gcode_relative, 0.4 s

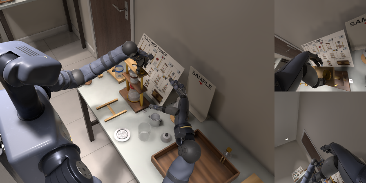R 467 -98 571, -24 97 -5, 87 24 43, 96, tips 15 -12 123, 21 106 124, 4 106 125, -13 107 122, -28 104 102. L 637 312 305, -1 0 -100, -84 -54 1, 43, tips 11 -13 125, 24 -71 125, 6 -71 125, -10 -41 67, -21 -39 60. Base. Camera 70 -591 1251, 35 59 -73, 86 -51 0

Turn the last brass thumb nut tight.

T2 G91 G1 X19.5 Y-14.0 Z-0.6 A0.0 B0.0 C0.0 S28.4
T2 M100 (thumb) 3.0 -6.7 -0.9
M100 (base) -0.2 0.0 0.1
